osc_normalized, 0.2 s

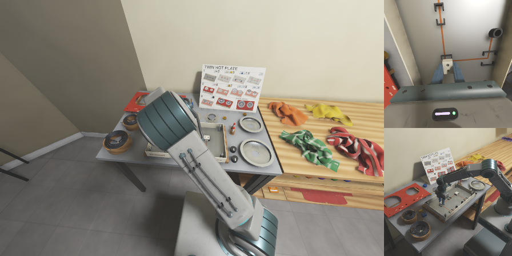R 454 368 51, 0 0 -100, -100 -8 0, 23. Base. Camera 1 164 634, 65 11 -75, 17 -99 0

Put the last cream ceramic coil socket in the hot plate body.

[0.005, -0.005, -0.017, 0.000, 0.000, 0.000, 0.73, 0.000, 0.000, 0.000]
